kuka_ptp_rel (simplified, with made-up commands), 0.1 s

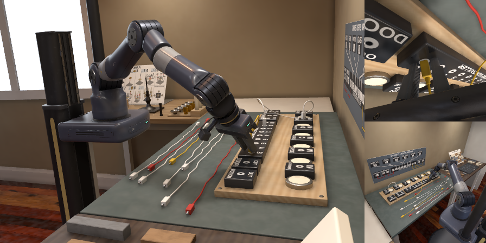R joints 34 73 38 37 75 -105, 660 -250 882, 31 50 -81, -85 53 1, 21. Torso joints 524. Base. Camera 815 -1194 1187, -34 91 -22, 94 33 -7

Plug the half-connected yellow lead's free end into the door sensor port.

PTP_REL {A1 0.03, A2 -0.04, A3 -0.09, A4 -0.03, A5 0.12, A6 0.05}
GRIP(27.1)
